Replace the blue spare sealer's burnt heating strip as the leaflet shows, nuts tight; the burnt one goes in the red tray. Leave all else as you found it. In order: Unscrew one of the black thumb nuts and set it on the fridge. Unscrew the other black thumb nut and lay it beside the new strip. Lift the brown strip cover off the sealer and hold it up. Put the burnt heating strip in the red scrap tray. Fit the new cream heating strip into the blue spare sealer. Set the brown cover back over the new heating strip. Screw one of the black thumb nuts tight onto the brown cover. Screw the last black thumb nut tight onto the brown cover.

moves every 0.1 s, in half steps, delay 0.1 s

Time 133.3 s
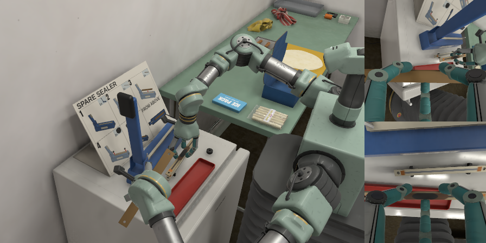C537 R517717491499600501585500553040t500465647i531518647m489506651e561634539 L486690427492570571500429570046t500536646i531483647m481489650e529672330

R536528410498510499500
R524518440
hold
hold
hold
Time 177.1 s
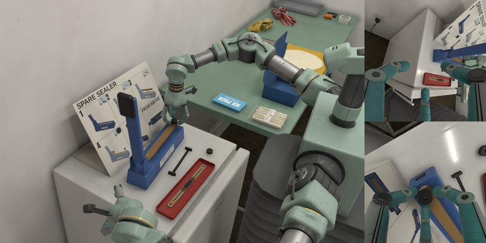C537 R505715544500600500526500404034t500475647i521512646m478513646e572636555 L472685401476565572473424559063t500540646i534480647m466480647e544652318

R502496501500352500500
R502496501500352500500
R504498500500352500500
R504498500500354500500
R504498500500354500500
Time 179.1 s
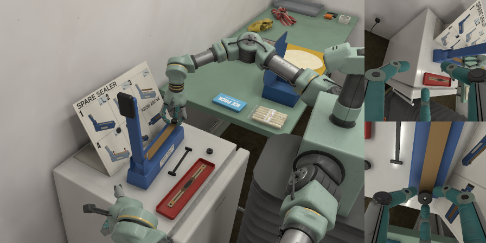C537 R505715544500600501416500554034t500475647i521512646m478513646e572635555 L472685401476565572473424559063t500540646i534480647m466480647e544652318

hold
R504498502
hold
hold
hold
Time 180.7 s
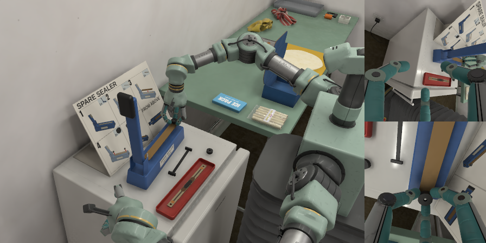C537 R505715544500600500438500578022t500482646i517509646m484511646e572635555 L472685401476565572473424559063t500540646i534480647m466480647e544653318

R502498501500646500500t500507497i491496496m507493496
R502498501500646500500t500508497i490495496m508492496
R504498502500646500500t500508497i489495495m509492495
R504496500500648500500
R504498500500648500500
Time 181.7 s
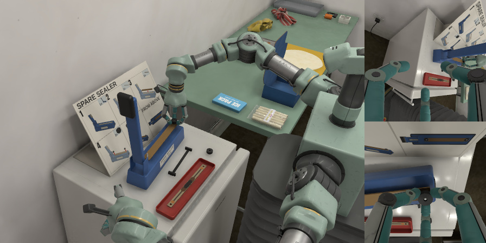C537 R505715544500600500596500530022t500482647i517509646m484510646e572636555 L472685401476565572473424559063t500540646i534480647m466480647e544652318

R503498499500648500500i489496495m507492495
R503498499500648500500
R503496499500648500500
R503496499500646500500
R503496499500646500500
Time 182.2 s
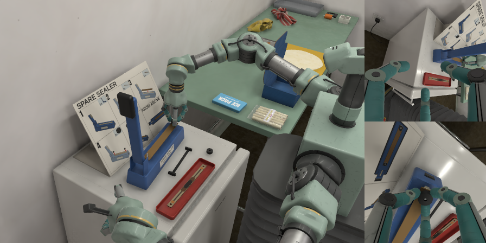C537 R505715544500600500578500437022t500482647i517509646m484510646e572636556 L472685401476565572473424559063t500540646i534480647m466480647e544652318

R503496499500646500500e493498492
R503496499500648500500
R503496499500648500500
R503496499500648500500
R503496499500648500500
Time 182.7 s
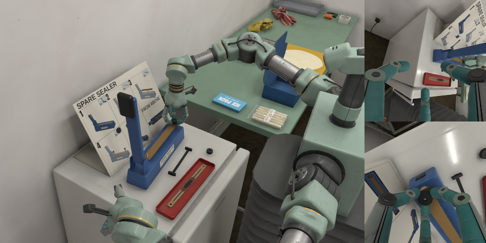C537 R505715544500600500492500400022t500481647i516509646m483510645e572635555 L472685401476565572473424559063t500540646i534480647m466480647e544652318

R503496499500648500500
R503496499499648502500
R503496499499640502500
R502496501499604502500
hold
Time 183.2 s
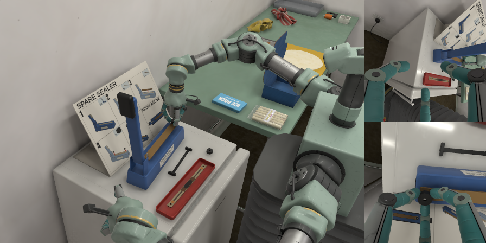C537 R505715544500600500415500447022t500481647i516509646m483509646e572636555 L472685401476565572473424559063t500540646i534480647m466480647e544652318

R502496501500526500500
hold
hold
hold
Rt500507497i493497497m506495497
Rt500502499i498499499m502498499
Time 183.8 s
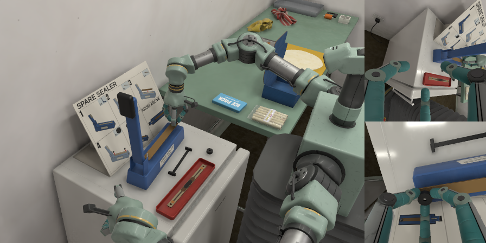C537 R505715544500600500410500457024t500480647i517509646m482510646e572636555 L472685401476565572473424559063t500540646i534480647m466480647e544653318

Rt500499500i501500500m499500500
Rt500498500i502501500m498501500
Rt500497500i502502500m497502500
Rt500497500i503502500m497502500
Rm499501500
Rt500498499m499501500
Ri501501500
R504496500t500499500m499501501
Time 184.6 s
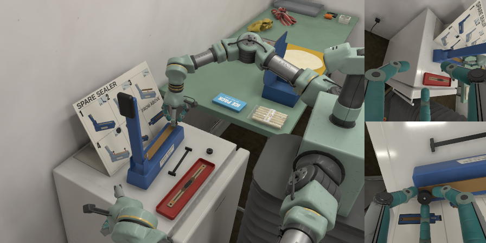C537 R505715544500600500410500457032t500475646i521512646m479512646e572636555 L472685401476565572473424559063t500540646i534480647m466480647e544653318

R504494500500494500500i501501500
R504494500500458500500
R504496500500414500500
R504498500500378500500
R504498502500362500500
R504498502500356500500
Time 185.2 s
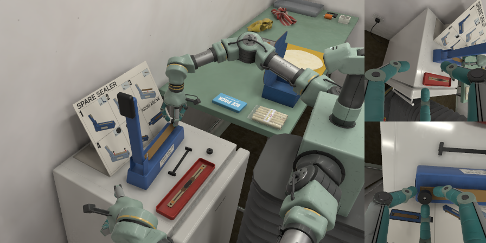C537 R505715544500600500429500430034t500475647i521512646m478512647e572636555 L472685401476565572473424559063t500540646i534480647m466480647e544653318

R504498502500354500500
R504498500500354500500
R503498499500354500500
R503498499500354500500
R503496499500352500500
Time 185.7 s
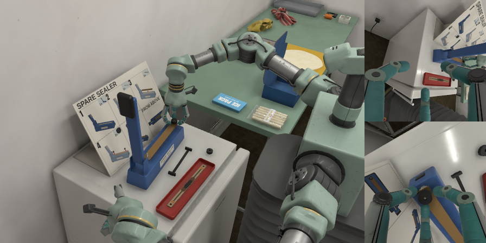C537 R505715544500600500526500403034t500475647i521512646m478512647e572636555 L472685401476565572473424559063t500540646i534480647m466480647e544653318

R504496500500352500500
R504496502500352500500
R504498502500352500500
R504498502500354500500
R504498500500354500500
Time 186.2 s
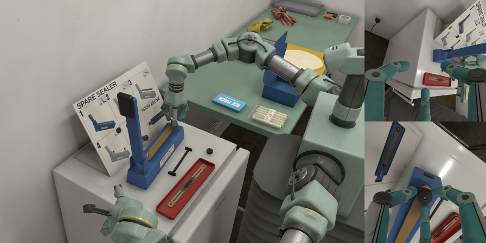C537 R505715544500600500591500459034t500475647i521512646m478512647e572635555 L472685401476565572473424559063t500540646i534480647m466480647e544653318

R503498499499354502500
R503498499499352502500
R502498501500352500500
R504498502500352500500
R504498502500354500500
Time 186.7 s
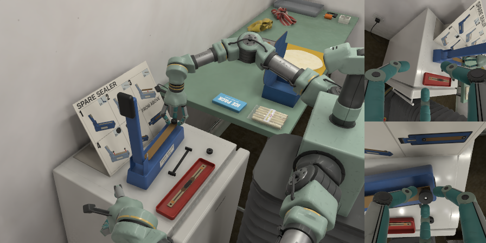C537 R505715544500600500585500552034t500475647i521512646m478512647e573636556 L472685401476565572473424559063t500540646i534480647m466480647e544653318

R504498500500354500500
R504498500500354500500
R504496500500352500500
R504496502500352500500
R504496502500352500500
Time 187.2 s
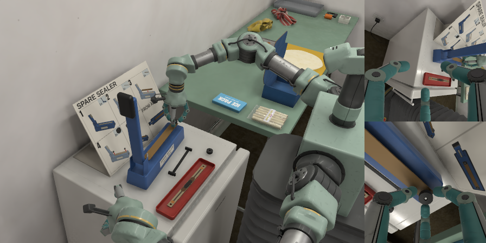C537 R505715544500600500505500600034t500475647i521512646m478512647e573636556 L472685401476565572473424559063t500540646i534480647m466480647e544653318

R502498501500354500500
R502498501500354500500
R503498499500360500500
R504498500500396500500
R504498500500438500500
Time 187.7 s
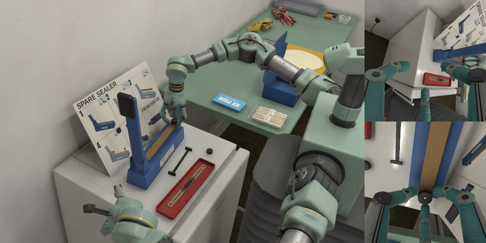C537 R505715544500600500421500561034t500475647i521512646m478512647e572636555 L472685401476565572473424559063t500540646i534480647m466480647e544653318

hold
hold
hold
hold
R503500499t500505500i497498501m504498500
R503502499t500506500m505497500
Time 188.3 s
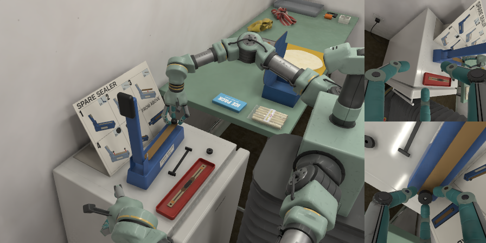C537 R505715544500600500407500537034t500475647i521512646m478512647e572636555 L472685401476565572473424559063t500540646i534480647m466480647e544653318

Rt500506500i496498500m505497500
Rt500506500i495497500m505497500
Rt500501500i495497500m501500500
R504500502500506500500t500500499i495497500m500500499
R502500501500542500500t500505498i496498498m505496498
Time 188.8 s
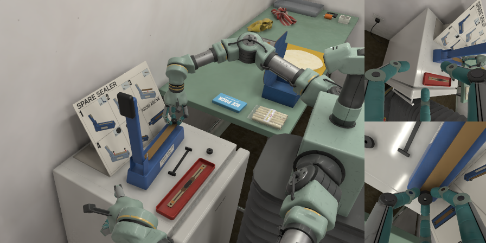C537 R505715544500600500407500538024t500480648i517510648m482511648e572636555 L472685401476565572473424559063t500540646i534480647m466480647e544653318

R504500502500586500500t500509497i493496496m510493496
R504498502500622500500t500509497m511493496e494502494
R504498502500638500500t500509496i492496495m510493495
R504498502500644500500
R503498499500646500500t500509496i490495495m510492495
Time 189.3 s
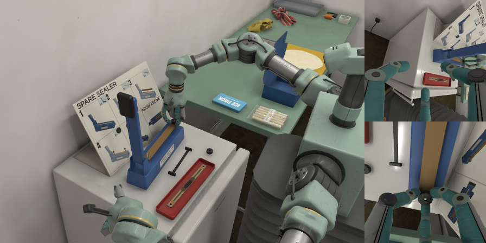C537 R505715544500600500446500584022t500482647i517509647m484510647e572636555 L472685401476565572473424559063t500540646i534480647m466480647e544653318

R503498499500648500500t500510496i489495495m511492494
R504498500499648502500i488494495m511491494
R504498500499648502500
R504498500500646500500i488494494e497496494
R504498500500646500500
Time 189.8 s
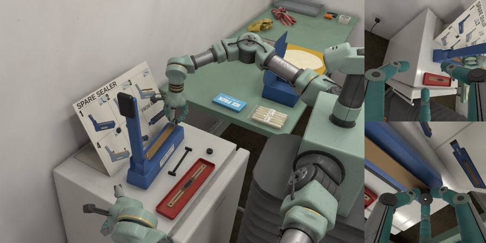C537 R505715544500600500539500592021t500482647i516509647m484510647e572636556 L472685401476565572473424559063t500540646i534480647m466480647e544652318

R504498500500646500500
R504498500500648500500
R504498500500648500500
R503498499500648500500
R503498499500648500500
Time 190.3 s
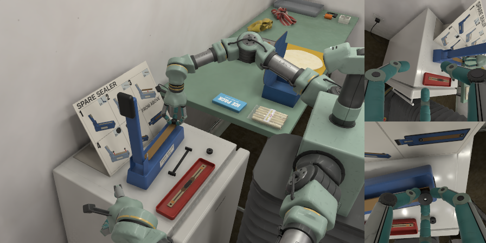C537 R505715544500600500598500520021t500482647i516509646m484510647e572635555 L472685401476565572473424559063t500540646i534480647m466480647e544652318

R503496499500648500500
R503496499500646500500
R503496499500646500500
R503498499500646500500
R503498499500648500500
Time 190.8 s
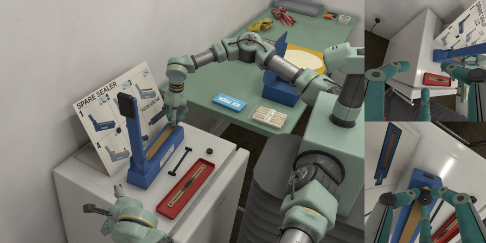C537 R505715544500600500572500430021t500482647i516509646m484510647e572635555 L472685401476565572473424559063t500540646i534480647m466480647e544652318

R503496499500648500500
R503496499500648500500
R503496499500648500500
R503496499500648500500
R503496499500646500500
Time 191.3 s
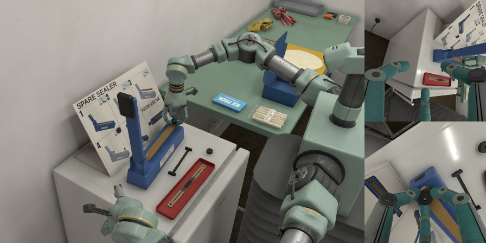C537 R505715544500600500482500402021t500481647i516509646m483509647e572636555 L472685401476565572473424559063t500540646i534480647m466480647e544652318

R503496499500646500500
R503496499500640500500
R503496499499604502500
R503496499499562502500
hold
